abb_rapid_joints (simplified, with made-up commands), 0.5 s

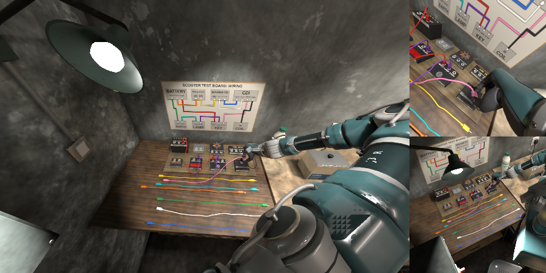R joints 31 108 -79 109 19 -13 102, 344 -530 134, 9 12 -99, 87 -50 2, 0, tips 15 36 124, 17 57 126, 6 45 63, -10 43 56, -22 42 51. Torso joints 839. Base. Camera 116 -60 718, 58 -47 -66, -63 -77 0
MoveAbsJ [30.7,108.3,-79.2,108.7,19.5,-13.0,102.1], v10, fine, tool0;
g_MoveTo 0.2;
Set_thumb [15.3,35.9,123.8];
Set_index [16.8,57.3,125.6];
Set_middle [6.4,44.8,62.9];
Set_ring [-9.7,43.2,55.6];
Set_little [-22.1,42.0,50.9];
Set_torso [838.7];
Set_base [0.0,0.0,0.0];

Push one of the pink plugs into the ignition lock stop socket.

MoveAbsJ [18.9,99.9,-67.3,89.9,24.0,15.5,107.4], v200, fine, tool0;
g_MoveTo 0.4;
Set_thumb [17.3,50.9,118.8];
Set_index [18.8,42.2,119.6];
Set_middle [6.3,44.5,63.4];
Set_ring [-9.8,43.5,55.4];
Set_little [-21.5,41.2,51.2];
Set_base [0.0,-0.1,0.0];
